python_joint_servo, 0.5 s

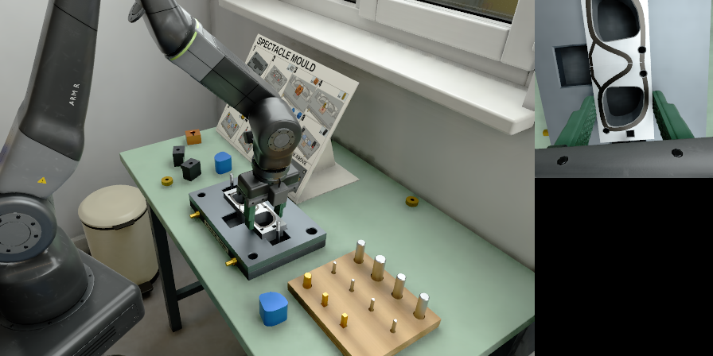R joints 30 36 99 14 47 -105, 413 -228 44, 8 16 -98, 91 -41 0, 58. Torso joints 355. Camera -166 -630 611, 69 47 -56, 56 -83 0
arm.servo_j([0.516, 0.629, 1.723, 0.244, 0.818, -1.836])
arm.gripper.move(0.058)
torso.move(0.355)

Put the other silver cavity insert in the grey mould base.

arm.servo_j([0.516, 0.628, 1.722, 0.244, 0.820, -1.835])
arm.gripper.move(0.068)
